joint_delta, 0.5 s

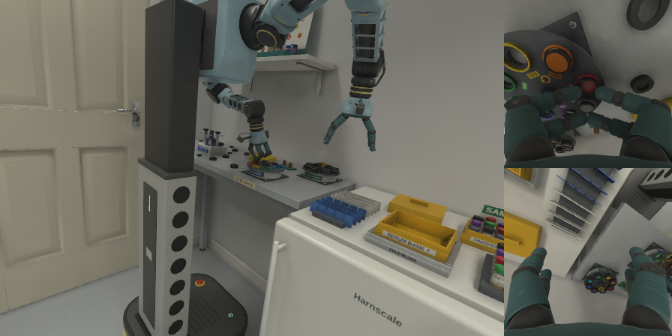R joints 61 120 -86 135 88 -55 -105, 276 -416 1051, 14 9 -99, -51 86 1, 112, tips 19 -66 131, 19 66 131, -19 66 131, -19 -66 131. L joints 51 16 -103 108 32 -80 -7, 299 -37 897, 24 -9 -97, 34 94 0, 15, tips 19 16 108, 19 -15 109, -19 -8 105, -19 6 105. Torso joints 856. Base. Camera -471 -755 1130, 69 68 -25, 72 -68 11

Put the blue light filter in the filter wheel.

R500501500501499501500500t500500500i500500500m500500500r500500500 L556689536640536509463510t500505501i500495500m500489503r500513503 B500500500
